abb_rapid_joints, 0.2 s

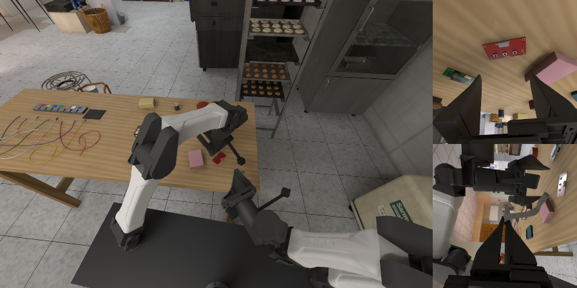R joints 74 -4 162 -68 125 -87, 284 -15 165, 78 62 0, -4 4 -100, 4. L joints 35 39 70 70 116 88, 441 75 49, 27 35 -90, -80 60 -1, 75. Camera 27 12 648, 59 10 -80, 16 -99 0
T_ROB_R: MoveAbsJ [73.6,-3.8,162.1,-68.0,125.2,-86.8], vmax, fine, tool0;
T_ROB_R: g_MoveTo 3.7;
T_ROB_L: MoveAbsJ [35.3,38.7,69.8,70.1,116.4,88.3], vmax, fine, tool0;
T_ROB_L: g_MoveTo 75.0;

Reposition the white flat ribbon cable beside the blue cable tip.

T_ROB_R: MoveAbsJ [67.0,-12.5,167.2,-66.5,112.2,-87.9], vmax, fine, tool0;
T_ROB_R: g_MoveTo 0.8;
T_ROB_L: MoveAbsJ [33.6,35.7,71.6,67.5,116.4,78.4], vmax, fine, tool0;
T_ROB_L: g_MoveTo 74.7;
